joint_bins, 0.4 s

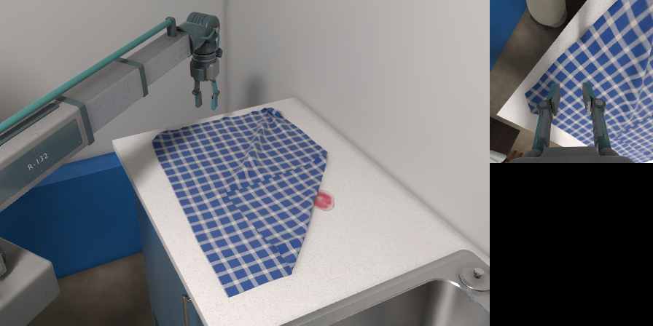R joints 2 94 169 169 0 -94 -12, 846 -22 1004, 0 -1 -100, 18 -98 1, 36. Torso joints 681. Base. Camera -268 -745 1726, 72 38 -58, 47 -88 1

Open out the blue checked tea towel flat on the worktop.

122 128 115 115 130 128 190 95 128 128 128 128
